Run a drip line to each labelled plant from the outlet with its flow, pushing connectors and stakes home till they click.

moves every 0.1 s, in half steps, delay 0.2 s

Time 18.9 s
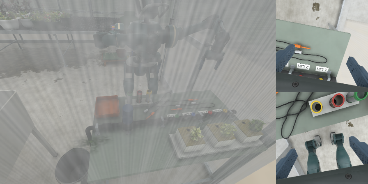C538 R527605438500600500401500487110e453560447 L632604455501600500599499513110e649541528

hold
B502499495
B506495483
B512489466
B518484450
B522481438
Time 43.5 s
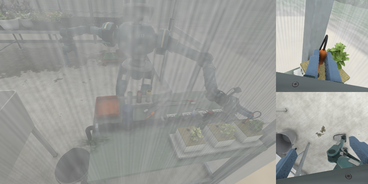C538 R369627513500600500524500597110e395581583 L660618363585524452451500413013e625588461

hold
L500502500
hold
L499500497
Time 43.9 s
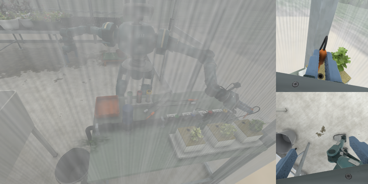C538 R369627513500600500524500597110e395581583 L659615367585524452451500413013e627585465

L503504484
L504508471
L503512475
L502514486
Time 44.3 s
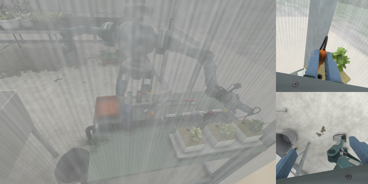C538 R369627513500600500524500597110e395581583 L660616365585524453451500413013e627585464

L501514494
L499518497
L500518500
L502518501
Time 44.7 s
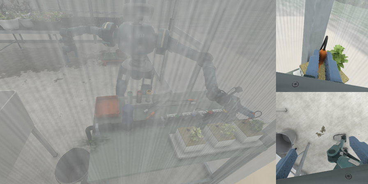C538 R369627513500600500524500597110e395581583 L660618362585523452451500413013e625588461

L502520501
L503514499
hold
hold
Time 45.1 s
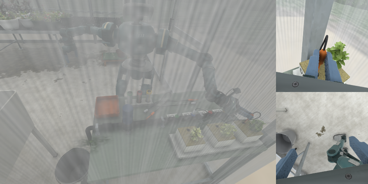C538 R368627513500600500524500597110e395581583 L660620363585523452451500413013e624589460

L503496499
L503486499
L501476507
L499474517
L496482523
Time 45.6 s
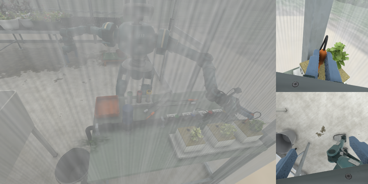C538 R369627513500600500524500597110e395581583 L660619362585524452451500413013e624589461

L498486523
L500494515
L499498506
hold
